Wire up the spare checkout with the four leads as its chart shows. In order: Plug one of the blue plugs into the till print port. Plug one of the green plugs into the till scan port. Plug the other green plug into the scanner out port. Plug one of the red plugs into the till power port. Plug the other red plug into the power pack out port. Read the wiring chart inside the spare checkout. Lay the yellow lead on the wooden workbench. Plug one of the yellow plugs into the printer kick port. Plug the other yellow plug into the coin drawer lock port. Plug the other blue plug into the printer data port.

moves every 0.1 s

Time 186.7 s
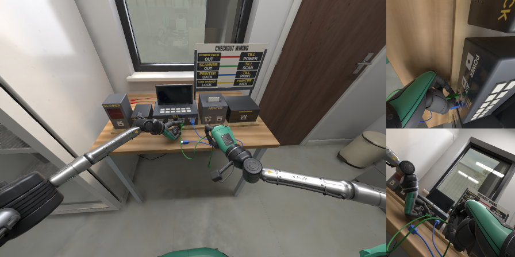C542 R516597346467564570473423557000t518539607i520551608m507545563r490543556l478542551e614563263 L485613380573505569502400505000t514463624i517443625m506455563r490457555l478458551e412575275 E494534

hold
hold
hold
L499499503497500500500
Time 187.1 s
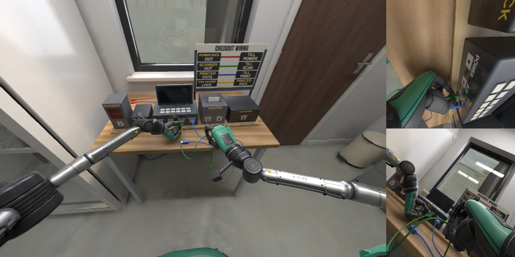C542 R516597346467564570473423557000t518539607i520551608m507545563r490543556l478542551e614563263 L485613380573505569502400505000t514463624i517443625m506455563r490457555l478458551e412575275 E494534

L500498504494500500500
Lt504491498i501509497
hold
hold
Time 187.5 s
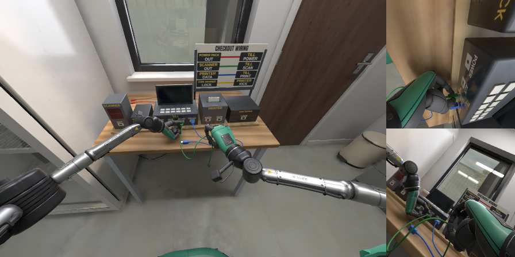C542 R516596346467564570473423557000t518539607i520551608m507545563r490543556l478542551e614564263 L484613381573509568502401511000t514463624i516443625m506455563r490457555l478458551e413574276 E494534

Lt504492498
hold
hold
hold
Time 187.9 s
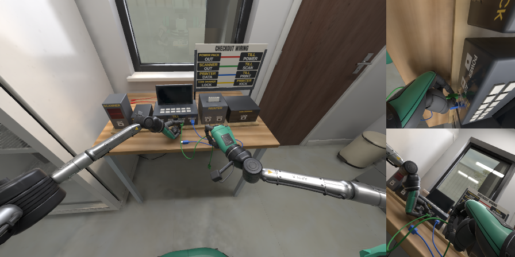C542 R516596346467564570473423557000t518539607i520551608m507545563r490543556l478542551e614564263 L484613381573509568503401511000t514463624i516443625m506455563r490457555l478458551e413574276 E494534

hold
hold
hold
hold
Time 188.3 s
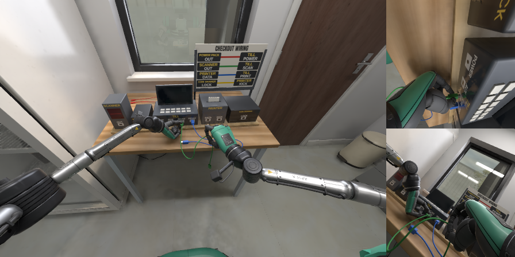C542 R516596346467564570473423557000t518539607i520551608m507545563r490543556l478542551e614564263 L484613381573509568503401511000t514463624i516443625m506455563r490457555l478458551e413574276 E494534

hold
Lt505492498
hold
hold
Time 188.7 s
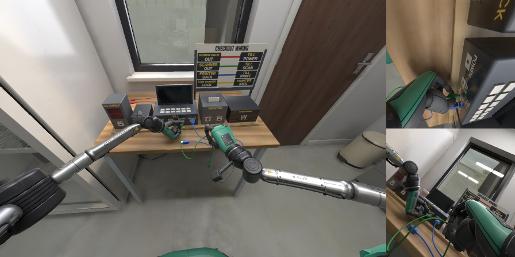C542 R516596346467564570473423557000t518539607i520551608m507545563r490543556l478542551e614564263 L484613381573509568503401511000t514463624i516443625m506455563r490457555l478458551e413574276 E494534

hold
hold
hold
hold
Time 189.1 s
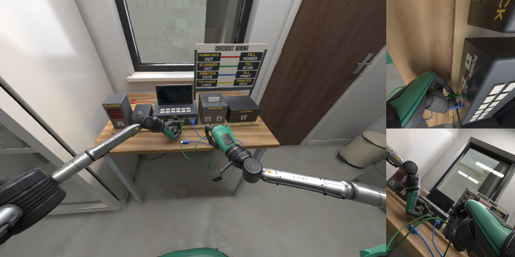C542 R516596346467564570473423557000t518539607i520551608m507545563r490543556l478542551e614564263 L484613381573509568503401511000t514463624i516443625m506455563r490457555l478458551e413574276 E494534

hold
hold
hold
hold
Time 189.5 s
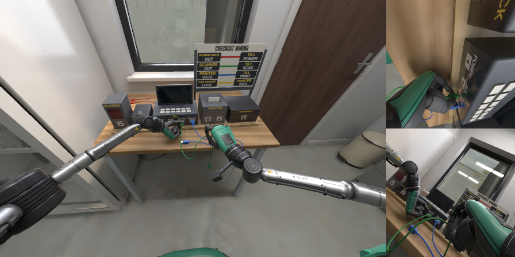C542 R516596346467564570473423557000t518539607i520551608m507545563r490543556l478542551e614564263 L484613381573509568503401511000t514463624i516443625m506455563r490457555l478458551e413574276 E494534

hold
L500499503498500499500t506490497i502511496
L500498504497500499500t506486495i503515494
Lt506485495i503516494
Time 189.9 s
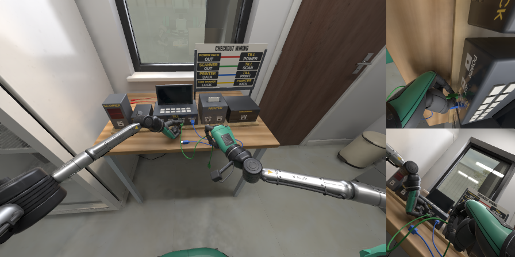C542 R516596346467564570473423557000t518539607i520551608m507545563r490543556l478542551e614564264 L485613381573510568502401513000t514463624i517443625m506455563r490457555l478458551e414574277 E494534

R500500501 L500498504t506484494i502517493
hold
hold
hold
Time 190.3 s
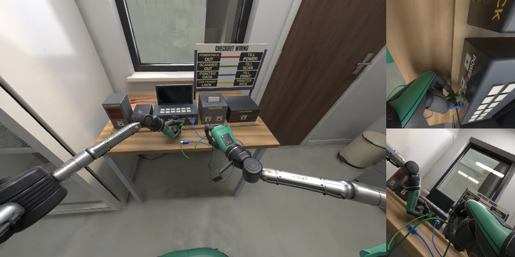C542 R516596346467564570473423557000t518539607i520551608m507545563r490543556l478542551e614564264 L484612381573511568502401514000t514462624i516443625m506455563r490457555l478458551e414573277 E494534

hold
hold
hold
hold
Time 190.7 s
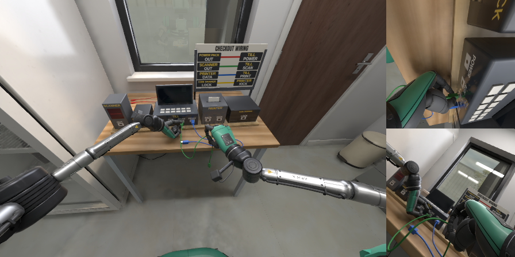C542 R516596346467564570473423557000t518539607i520551608m507545563r490543556l478542551e614564264 L484612381573511568502401514000t514462624i516443625m506455563r490457555l478458551e414573277 E494534

hold
hold
hold
hold
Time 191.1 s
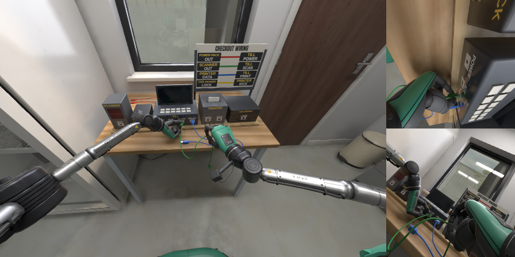C542 R516596346467564570473423557000t518539607i520551608m507545563r490543556l478542551e614564264 L484612381573511568502401514000t514462624i516443625m506455563r490457555l478458551e414573277 E494534

hold
L501499505499500500500
L501499506498500500500
hold
